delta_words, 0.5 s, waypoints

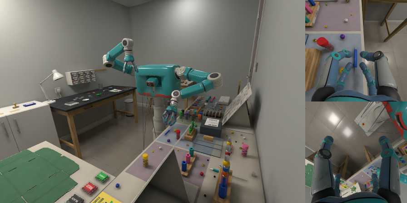R -188 98 1198, 0 100 0, 85 0 -53, 126, tips 0 -73 123, 72 0 123, 0 72 123, -72 0 123. L 83 429 881, -37 71 -60, -86 -50 -6, 29, tips 0 21 123, 21 0 123, 0 -22 123, -21 0 123. Base. Camera 496, -1 29 96, 100 5 0

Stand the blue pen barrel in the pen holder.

L right 2 down 47 near 1 tipaway 0 open 1t500500500i500500500m500500500r500500500 B500500500
